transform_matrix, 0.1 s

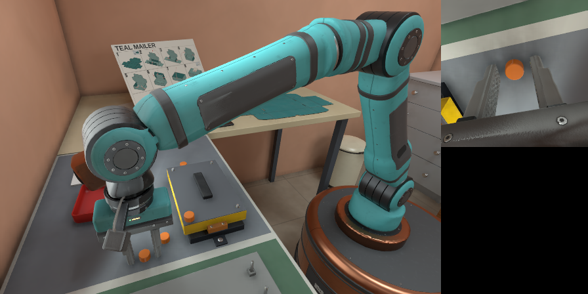R 631 648 15, -1 0 -100, 78 63 -1, 35. Base. Camera 415 875 395, 28 -83 -49, -94 -33 2
matrix: -0.626 0.780 -0.008 0.631 0.780 0.626 -0.004 0.648 0.002 -0.009 -1.000 0.015; gripper: 0.035
base: 0.000 0.000 0.000

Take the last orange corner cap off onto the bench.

matrix: -0.627 0.779 -0.009 0.629 0.779 0.627 -0.004 0.645 0.003 -0.009 -1.000 0.035
